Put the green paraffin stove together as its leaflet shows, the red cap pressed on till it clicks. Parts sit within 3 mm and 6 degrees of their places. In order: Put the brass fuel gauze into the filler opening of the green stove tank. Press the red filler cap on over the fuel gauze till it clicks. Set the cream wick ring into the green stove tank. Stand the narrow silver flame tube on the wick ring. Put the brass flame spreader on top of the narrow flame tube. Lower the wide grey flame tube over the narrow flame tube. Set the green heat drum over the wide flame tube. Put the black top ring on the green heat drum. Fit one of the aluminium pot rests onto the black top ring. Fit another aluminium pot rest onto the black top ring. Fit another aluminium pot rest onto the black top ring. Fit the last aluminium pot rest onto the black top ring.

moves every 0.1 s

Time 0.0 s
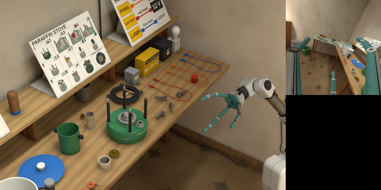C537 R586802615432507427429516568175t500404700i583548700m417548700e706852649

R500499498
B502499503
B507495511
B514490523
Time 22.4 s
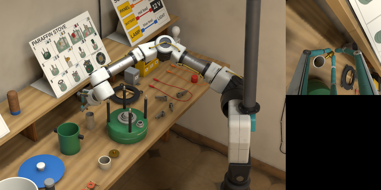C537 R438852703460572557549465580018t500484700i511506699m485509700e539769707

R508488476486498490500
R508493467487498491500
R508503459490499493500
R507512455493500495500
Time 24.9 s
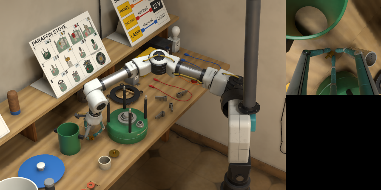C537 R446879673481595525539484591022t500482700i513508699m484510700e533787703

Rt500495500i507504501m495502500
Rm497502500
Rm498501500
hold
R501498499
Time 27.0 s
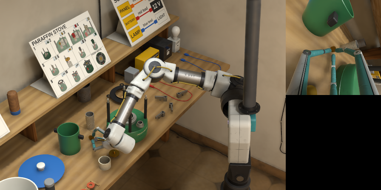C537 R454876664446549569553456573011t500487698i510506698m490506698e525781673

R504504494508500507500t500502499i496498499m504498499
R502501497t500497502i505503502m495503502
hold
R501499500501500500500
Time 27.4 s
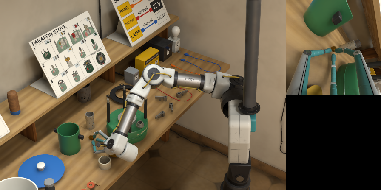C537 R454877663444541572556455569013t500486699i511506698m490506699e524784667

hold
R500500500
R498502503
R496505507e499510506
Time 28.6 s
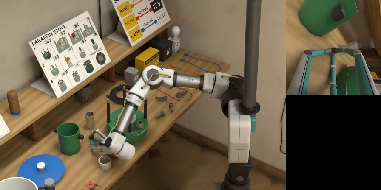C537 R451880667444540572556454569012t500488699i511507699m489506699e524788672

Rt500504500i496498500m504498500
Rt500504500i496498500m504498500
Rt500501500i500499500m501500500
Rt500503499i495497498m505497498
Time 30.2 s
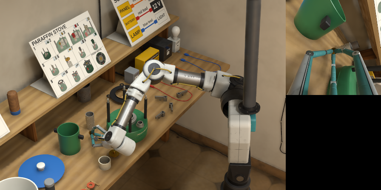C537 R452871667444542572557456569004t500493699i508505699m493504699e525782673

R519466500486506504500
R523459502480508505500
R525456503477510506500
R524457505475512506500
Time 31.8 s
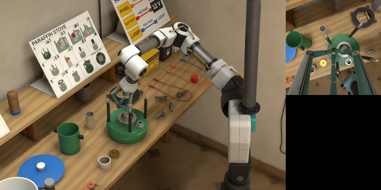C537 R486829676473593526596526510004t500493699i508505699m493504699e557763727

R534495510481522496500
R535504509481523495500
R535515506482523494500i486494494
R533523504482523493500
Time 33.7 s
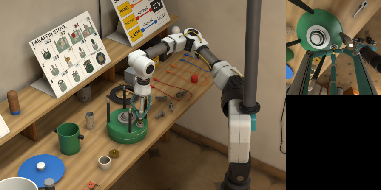C537 R510851676494600495587502450004t500493699i508505699m493504699e574780745

R501511498
R501511499
hold
hold
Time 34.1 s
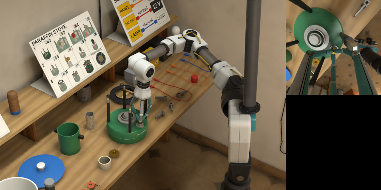C537 R510855676494600496587503450004t500493699i508505699m493504699e573782745

hold
Rt500507498i490494496m510494496
Rt500502499i497498499m503498499
Rt500499500i501500500m499500500
Rt500499500i501501500m499501500
R500500499t500498500i501501500m499501500
Rt500498500i502501500m498501500
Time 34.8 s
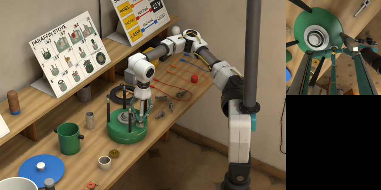C537 R510855676494600496587503450008t500491699i509506699m491505699e573782745

Rt500494500i505503500m495503500
Rt500494500i506503500
Ri506503500
Rt500498500
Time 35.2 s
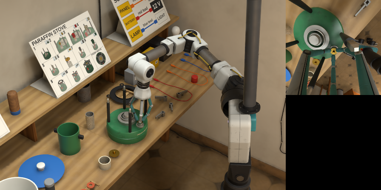C537 R509855676494600496587503450019t500485699i514509699m486508699e573782745

R502497499i500500501
R504488498
R508479498i498499500
R523472498501499500500
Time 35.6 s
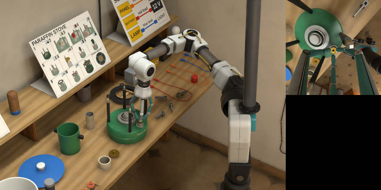C537 R510852676494600496587503450021t500483699i515509700m486508699e574781745

R539470500502498500500
R552472507504498500500e535492515
R558477515504498500500e544498518
R556485528505497499500e553504521
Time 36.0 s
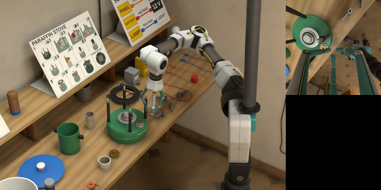C537 R526843679493600499588506452021t500483699i515509699m486508699e584778750

R551493538505496499500t500498500i501501500m498501500
R544500548505496499500
R538506552505496499500t500497500i503501500m497502500
R532510556506496499500t500495500i504502500m496502500
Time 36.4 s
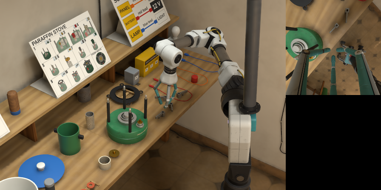C537 R542842695493600504590508457025t500481699i516510699m484509699e605784757

R529512557506495499500t500497500
R527512558507495499500t500493500i506504500m494504500
R526513559507495499500t500497500i503502500m497502500
R525514559507496499500t500493500i506504500m494504500
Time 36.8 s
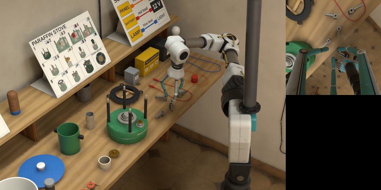C537 R550846713493599509592510462037t500475699i521513700m478513699e627795758

R525514558507496499500t500497500i503501500m497501500
R526513558507495499500t500493500i507504500m493504500e553526488
R527513558507495499500t500493500i507504500m493504500e549527485
R527513558507495499500
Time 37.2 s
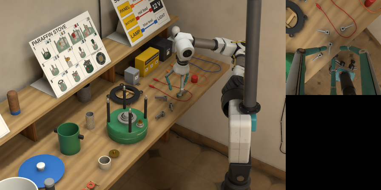C537 R560852738493598517594512469055t500466699i529517700m471517700e645804755

R528513558507496499500e546516482
R529512557507496499500e546509482
R530512558507496499500e542507480
R530511558507496499500e536510480
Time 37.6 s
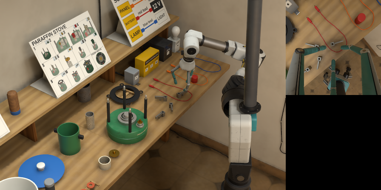C537 R570857759494597524596512475060t500464699i532518700m468518699e661808749

R529510558507496499500
R531510557506496499500
R531511557506496499500e526506483
R531511557505497499500e522507486
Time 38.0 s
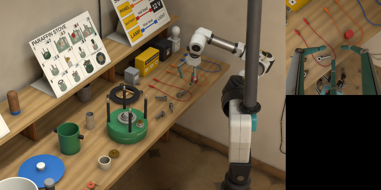C537 R580861780494595530597513481060t500464699i532518700m468518699e671810743

R530510555505497500500e517506487
R527509549504498500500e513503491
R523507540504498500500e509503494
R516506527e505503497
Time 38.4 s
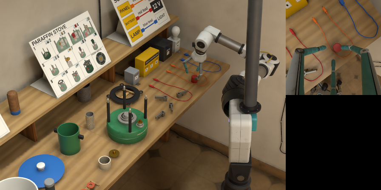C537 R590865799493594533598513484060t500464699i532518700m468518699e676812739

R510506516e503502498
R504504506e501502499
hold
R500499499
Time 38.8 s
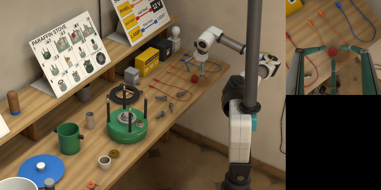C537 R592867803493593535598513485060t500464699i532518700m468518699e677813738

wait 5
R500499498
hold
hold
R500498499
hold
R500499499
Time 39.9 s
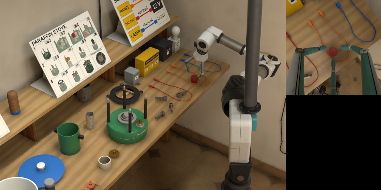C537 R592867803493593535598513485060t500464699i532518700m468518699e677813738

R501505498
R501511497i499499500m501499500
R501516498t500505500i493496499m507496499
R501517498t500501500i499499500m502499500
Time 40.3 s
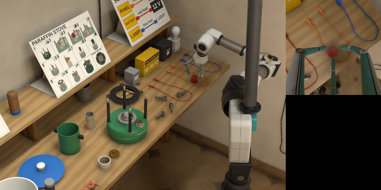C537 R592870803493593535598513485056t500465699i530517699m470517699e677813738

R501518499t500506499i493496499m507496499
R501517499t500498500i503501500m497501500
R501511499
R500505499t500497501
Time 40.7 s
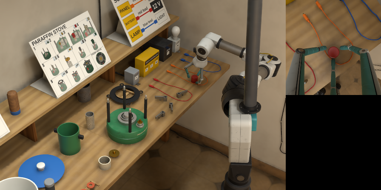C537 R592877803493593535598513485055t500465699i530517699m470516699e678813737

Re498505500
Rt500502500i498499500m502499500
Rt500505500i496498501m504498501
Rt500505500
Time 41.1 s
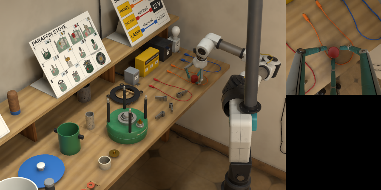C537 R592877803493593535598513485050t500469699i528516700m472515700e678814737

Rt500505500i496498500m504498500
Rt500505500i495497500m505498500
Rt500505500i495497500m505498500
Rt500505500i495498500m504498500
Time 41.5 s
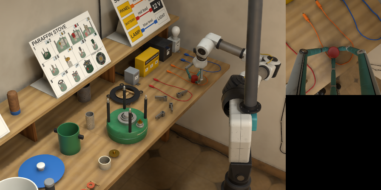C537 R592877803493593535598513485039t500474700i523513700m477513700e678814737

Rt500501500i498499500m501499500
Rt500508497i489493496m511493496
Rt500516495i479487493m521488493
R501497499t500521493i473484489m527485489
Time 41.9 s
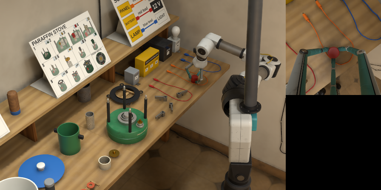C537 R592877803493593535598513485035t500476699i521512699m479512699e678814737

R501489499m526485490
R501480499e497499502
R500477498i475484490e498497503
R500480498m526486490e497499504
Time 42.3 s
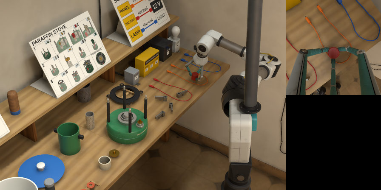C537 R592872803493593535598513485035t500477698i520512699m479512699e678813737

R500488499
hold
hold
hold
R495496490500498499500
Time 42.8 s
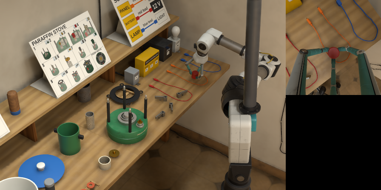C537 R592870803493593535598513485035t500477698i521512699m479512699e677813738

R488493481500496499500
R480488467499494499500e494498505
R474485458498491498500e491498508
R471483450498488498500e489496510
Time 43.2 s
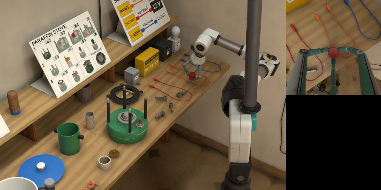C537 R587867795492594534599512490034t500477698i521512699m479512699e676812739

R470482446497486498500e487494511
R470482444497484498500e485495511
R471479444497483498500e483495512
R473479443497481498500e480496512
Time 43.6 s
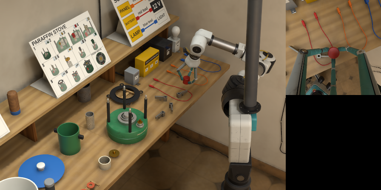C537 R576862777489595530599509507034t500477698i521512699m479512699e670810743

R474478442497481498500e481494514
R475478442497480498500e478494514
R476477442497479499500
R476477443498478499500
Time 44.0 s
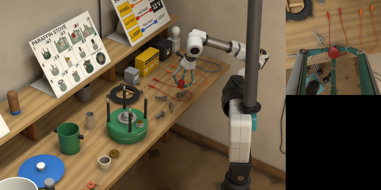C537 R567854756485596524595507530034t500477698i521512699m479512699e662808748

R477477442498478500500t500518495i476483490m527487490
R477477442498479500500
R477477442498479500500e464488514
R477477442498479500500e459486514
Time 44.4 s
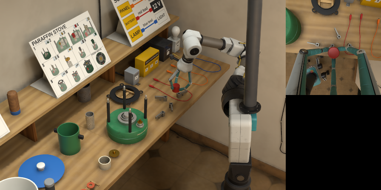C537 R557846733479596517583508556034t500477698i521511699m480513699e650802754

R476477442499480500500i474484490m525486490e456484513
R476477442499481501500e452481511
R475478442499482501500
R474479442499483501500
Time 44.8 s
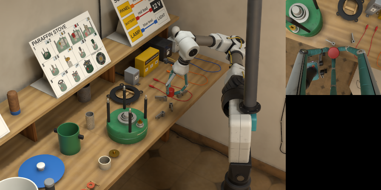C537 R549839716476596512569509572034t500477698i521512699m480513699e631795758

R472481443500484501500
R470483443500486502500e441472496
R467485444500488502500
R462488447499492501500
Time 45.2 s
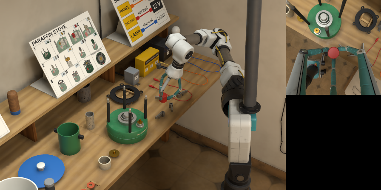C537 R539833696473596507554509584034t500477698i521512699m480513699e607785757

R457494451499495501500
R452505459
R450515467
R454528479i474485490m525485490
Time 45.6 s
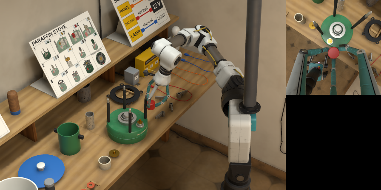C537 R523832679472596505549510587034t500477698i521512699m480513699e584778750

R461538489e476510491
R476540497500500501500
R488535500
R497524499
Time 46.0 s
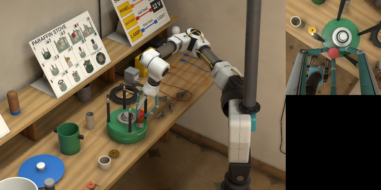C537 R510846676472596505549510587034t500477698i521512699m479512699e576781747

R500515499
hold
R501502499
hold
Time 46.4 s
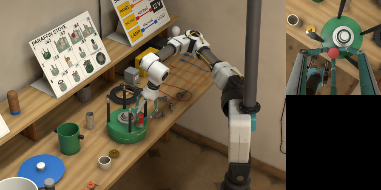C537 R509851676472596505549510587034t500477698i521512699m479512699e576783747

hold
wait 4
R502499499
hold
Ri475483490m526486490
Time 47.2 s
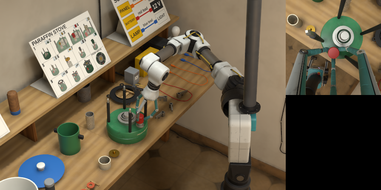C537 R510851676471596505549510587034t500477698i521512699m479512699e577783747

hold
hold
R502499498500500501500t500529490i462477482m538478482
R503499498499500502500t500538485i451471473m549472473
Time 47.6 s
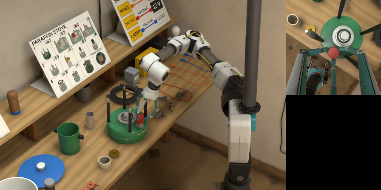C537 R510851676471596505549510587034t500477698i521512699m480512699e577783747

R503502498t500539484i451470472m549472472
R502504499i451470471m549472472
R501507499i450470471
R500508499
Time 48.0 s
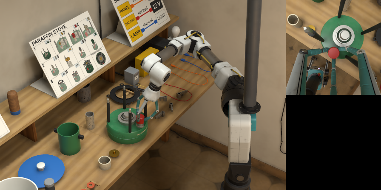C537 R510852676470595504549512586033t500478698i521512699m481513699e578784748

R501509499
R501509499
R501507498
R501506498
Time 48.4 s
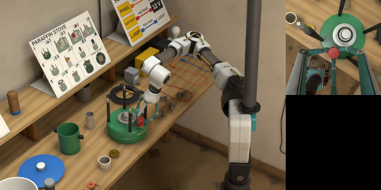C537 R510856676470595504549512586033t500478698i521512699m481513698e578786748

R501506499
R500507499
R500506499t500537485i449471471m547470473
R500505499
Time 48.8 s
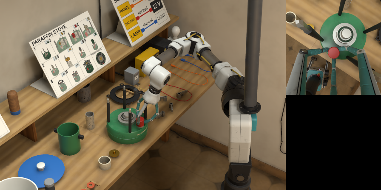C537 R510856676470595504549512586033t500478698i522511699m482513698e578786748

R500502499
R500500499
R500497499
R500494499
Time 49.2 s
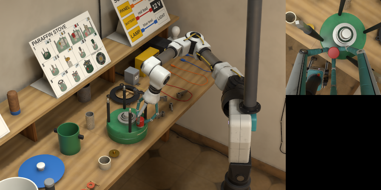C537 R510856676470595504549512586033t500478698i521511699m481512698e578786748

hold
hold
hold
hold
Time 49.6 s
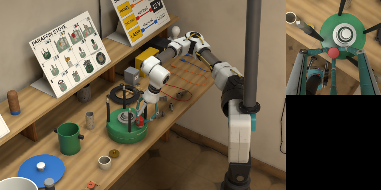C537 R510855676470595504549511587033t500478698i521511699m481512698e577786748

Ri449472470m546470473
Rt500529489i460478480m536476482
Rt500510497i485492495m513492496
Rt500499500i501500500m500501500
Rt500499500i501500500m500501500
Rt500499500i502500500m500501500
Rt500499500i502501500m500500499
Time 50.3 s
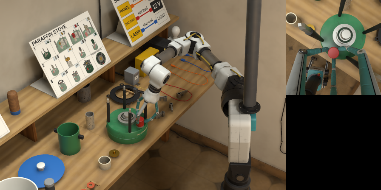C537 R510855676470595504549512587038t500475698i523512699m478514699e578786748

Rt500495500i506503500m496502500
Rt500492501i505504500m494502500
Rt500494501
Rm497501501
